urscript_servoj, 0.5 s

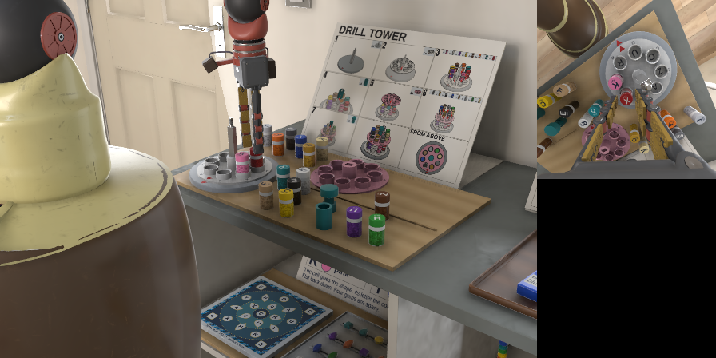R joints -19 22 38 87 0 32 49, 564 183 91, 0 0 -100, 50 86 0, 36. Torso joints 305. Base. Camera -297 -745 550, 64 66 -40, 71 -71 -5
servoj([-0.3311, 0.3894, 0.6628, 1.5202, -0.0053, 0.5629, 0.8613])
rq_move(186)
set_torso([0.305])
set_base([0.000, 0.000, 0.0000])

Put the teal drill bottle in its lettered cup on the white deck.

servoj([-0.2536, 0.3235, 0.6687, 1.5789, -0.0053, 0.5651, 0.7923])
